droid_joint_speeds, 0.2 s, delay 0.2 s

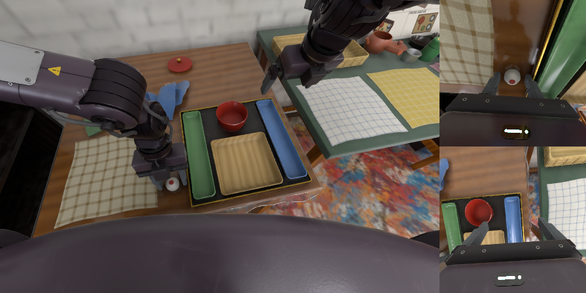R joints 138 47 -115 120 -73 16 -30, 476 -171 861, 33 7 -94, 20 -98 -1, 110. L joints 128 39 -125 139 -58 26 17, 270 127 719, -24 -5 -97, 20 -98 0, 54. Torso joints 475. Base. Head 0 60. Camera 121 0 1169, 50 0 -87, 0 -100 0

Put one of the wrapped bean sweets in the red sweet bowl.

[0.00, 0.00, 0.00, 0.00, 0.00, 0.00, 0.00, 0.00, -0.01, -0.01, 0.00, -0.01, 0.00, -0.01, 0.00, 0.54, 0.000, 0.000, 0.000, 0.00, 0.00, 0.00]
